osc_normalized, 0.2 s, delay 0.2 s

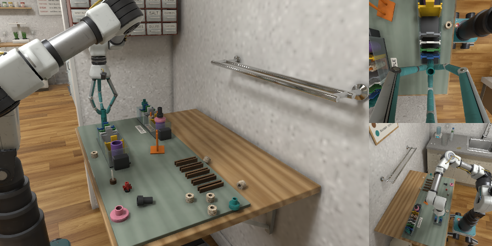R 372 199 928, -3 0 -100, -86 50 2, 18, tips 0 -16 199, 14 8 199, -13 7 199. Base. Camera 186 -972 1332, 41 83 -38, 90 -44 0

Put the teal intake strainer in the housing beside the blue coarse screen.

[0.000, 0.001, -0.085, 0.000, 0.000, 0.000, 0.97, 0.000, 0.000, 0.000, -0.010, 0.004, -0.004, 0.000, 0.000, 0.000, 0.000, 0.000, 0.000]
